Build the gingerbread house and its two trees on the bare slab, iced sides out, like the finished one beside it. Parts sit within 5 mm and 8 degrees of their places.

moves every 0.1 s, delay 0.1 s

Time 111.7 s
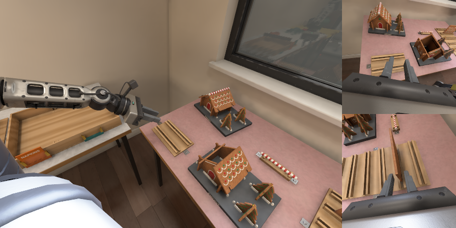C543 R653625253458571557580500560028e622547196 L487597350579557521526500404028e392534299

hold
R500500500500500500472
hold
hold
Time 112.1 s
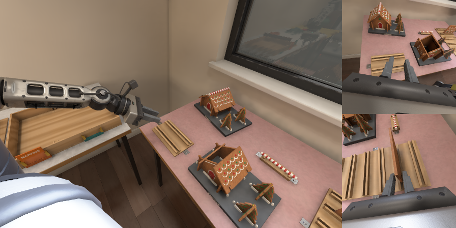C543 R653626254458571557580500560007e622547197 L487597350579557521526500404028e392534299

hold
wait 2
R496486502501501501500
R491472506502502502500
R481464513506504506500
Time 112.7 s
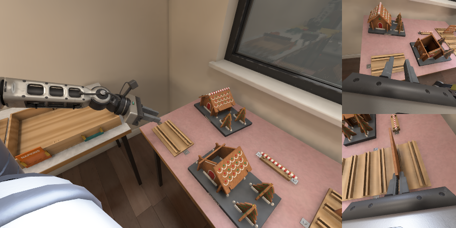C543 R652624254458570557580500560005e622546195 L487597349579557521526500404028e391534299

R472464519510506511500
R467467522511508513500
R466469523510509513500
R462470525508511513500
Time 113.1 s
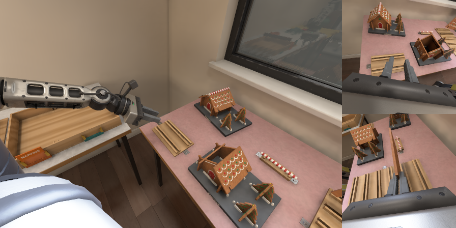C543 R642609261455558568585504552005e621539183 L487597350579557521526500404028e391534299

R459471526506512512500
R457474527503513511500
R456477527500513511500
R455480526499513511500
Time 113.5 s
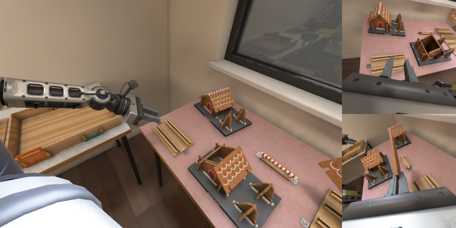C543 R625597272460544580592516537005e618536173 L487597350579557521526500404028e392534299

R454482526499513510500
R454485526499513510500
R454487527499514510500
R453490527499514510500
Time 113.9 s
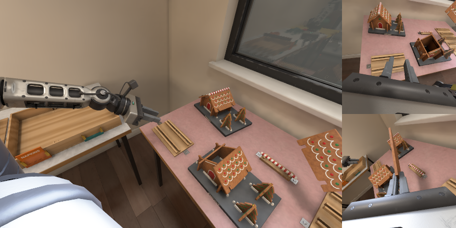C543 R606589284470540587594531518005e617535172 L487597350579557521526500404028e392534299

R453492526499513509500e508512526
R453495525499513510500e507522533
R453498525498514510500
R453500525499515510500
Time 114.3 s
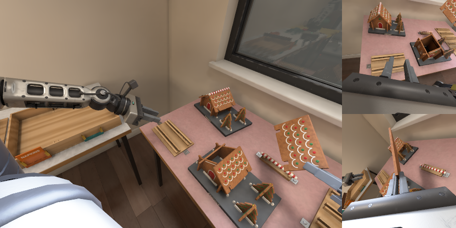C543 R585586295483539590589545498005e621540182 L487597350579557521526500404028e392534299

R453503524499514510500
R453506523499514510500
R453509522499514510500
R453512522499515510500
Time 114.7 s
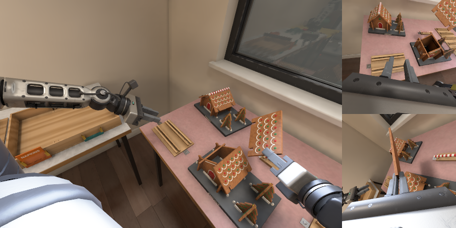C543 R564587305496539592579557479005e619555207 L487597350579557521526500404028e391534299

R454516521499515510500
R454520519499515510500e452540548
R455524516500514510500e448537538
R457530512500514510500e446535526
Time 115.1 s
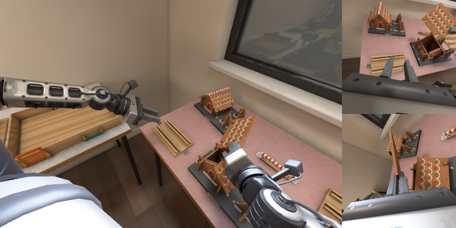C543 R544594314511542590562568462005e602575230 L487597350579557521526500404028e392534299

R463535508499514511500e448531515
R476533501499512509500e462523504
R489528495500509506500e479515496
R497516495500504503500e492508495
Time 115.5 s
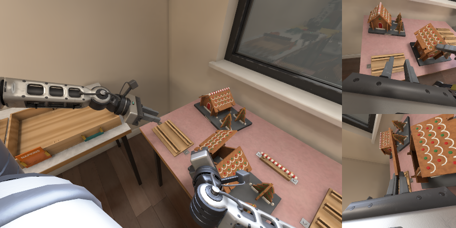C543 R529608317523545586543575450005e581588237 L487597350579557521526500404028e392534299

R500505499500501501500
hold
R500500500
R500500499
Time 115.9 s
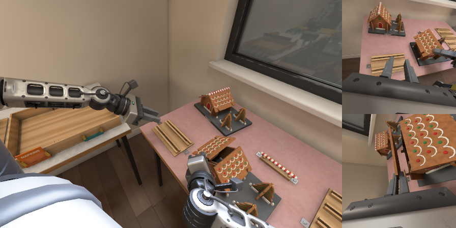C543 R528612316525546586538577448005e579590236 L487597349579557521526500404028e392534299

R502503497
R505507495
R506511492500501500500
R506512491
